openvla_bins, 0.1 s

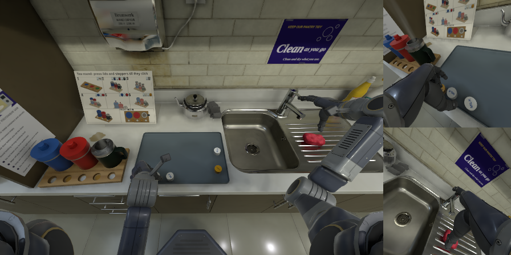R 483 -41 604, 0 49 87, -1 -87 49, 96, tips -12 -11 117, 26 138 102, 4 140 113, -16 134 108, -36 121 88. L -159 188 610, 22 42 88, 77 48 -42, 43, tips 15 -6 124, 15 -84 125, 6 -43 74, -10 -40 66, -21 -39 60. Base. Head 0 49. Camera 651, 0 -66 -75

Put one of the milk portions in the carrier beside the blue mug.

128 128 128 128 128 128 255 128 128 128 128 128 128 128 128 128 128 128 128 128 128 128 128 128 129 128 128 128 89 128 131 128 128 131 128 128 128 128 128 128 128 128 128 128 128 128 128 128 128
